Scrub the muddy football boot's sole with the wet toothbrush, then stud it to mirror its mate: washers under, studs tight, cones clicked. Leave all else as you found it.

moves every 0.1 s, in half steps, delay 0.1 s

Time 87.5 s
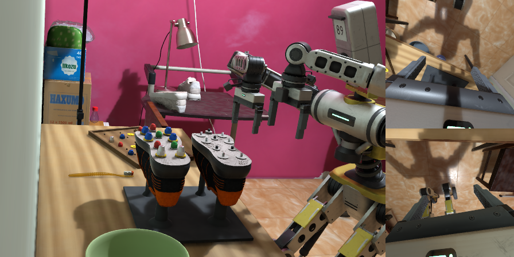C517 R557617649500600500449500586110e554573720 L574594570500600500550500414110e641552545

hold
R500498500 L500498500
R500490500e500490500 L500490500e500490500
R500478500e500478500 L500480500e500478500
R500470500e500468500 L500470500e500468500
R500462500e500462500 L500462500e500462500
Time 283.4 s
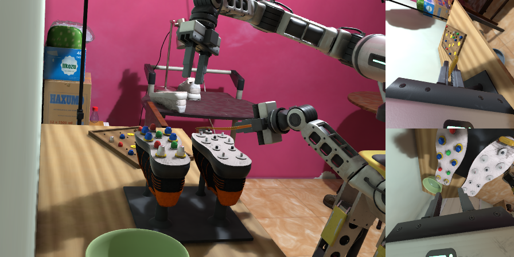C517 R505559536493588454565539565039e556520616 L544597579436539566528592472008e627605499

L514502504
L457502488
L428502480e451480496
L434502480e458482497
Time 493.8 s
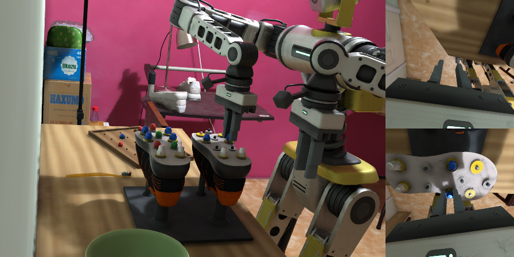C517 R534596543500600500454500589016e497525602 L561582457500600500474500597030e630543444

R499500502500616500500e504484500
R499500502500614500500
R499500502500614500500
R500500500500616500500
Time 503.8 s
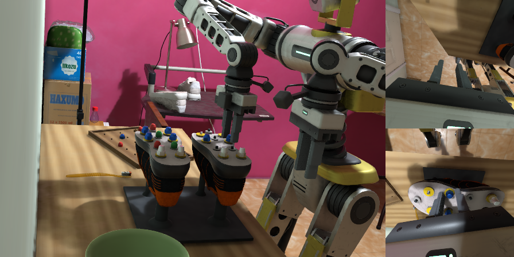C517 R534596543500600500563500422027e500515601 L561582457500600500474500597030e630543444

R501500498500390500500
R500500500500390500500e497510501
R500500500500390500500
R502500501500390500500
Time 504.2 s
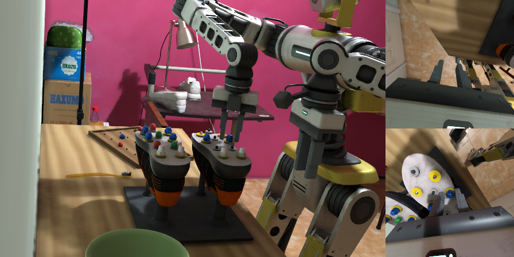C517 R534596543500600500600500494027e499518601 L561582457500600500474500597030e630543444

R502500501500390500500
R500500500500390500500
R500500500500390500500e499504502
R500500500500390500500
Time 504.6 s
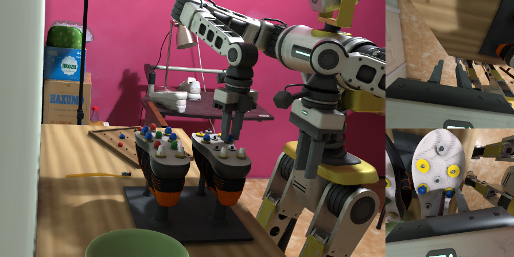C517 R534596543500600500571500570027e498521602 L561582457500600500474500597030e630543444

R500500500500390500500
R499502502500390500500
R500500500500390500500
R500500500500396500500e500502500
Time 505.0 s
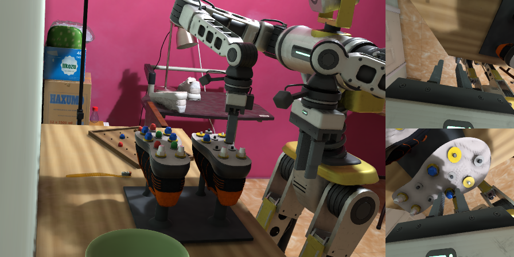C517 R534596543500600499495501600027e497523603 L561582457500600500474500597030e630543444

R500500500500436500500
R500500500502478501500
hold
hold
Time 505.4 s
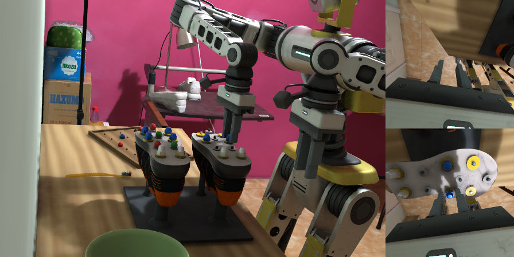C517 R534596543500600500457500590027e497524602 L561582457500600500474500597030e630544444

R500500500500502500473
hold
hold
hold
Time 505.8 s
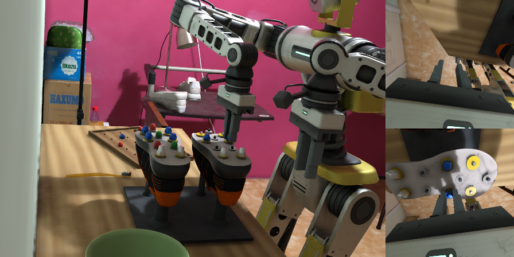C517 R534596543500600500458500591016e497523602 L561582457500600500474500597030e630544444

R500500500498508499500
R500500500498548499500
R500500500500590500500
R500500500500610500500
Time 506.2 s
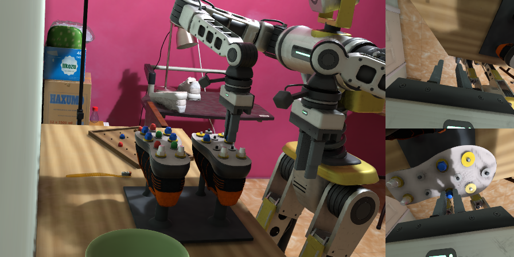C517 R534596543500600500482500598016e497523602 L561582457500600500474500597030e630544444

R500500500498614499500
R500500500498616499500
R498500499500616500500e503486497
R498500499500614500500
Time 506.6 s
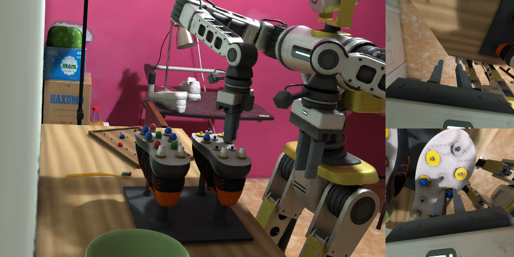C517 R534596543500600500563500577016e497522602 L561582457500600500474500597030e630544444

R498500499500614500500
R498500499500616500500
R498500499500616500500e507482494
R498500499500616500500
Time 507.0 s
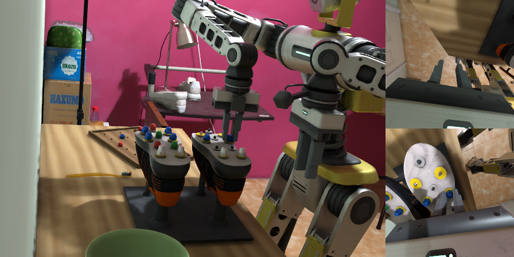C517 R534596543500600500600500501016e498520602 L561582457500600500474500597030e630543444

R498500499500616500500
R500500500500614500500
R500500500500614500500
R500500500500616500500
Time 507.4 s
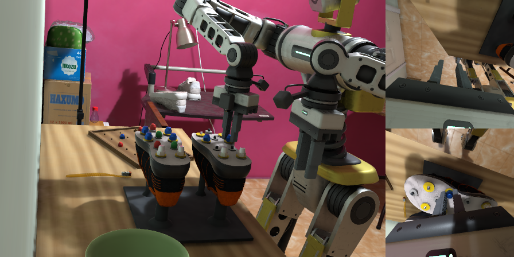C517 R534596543500600500565500424016e499516601 L561582457500600500474500597030e630543444

R500500500500616500500e506482496
R500500500500616500500
R500500500500610500500
R500500500500570500500
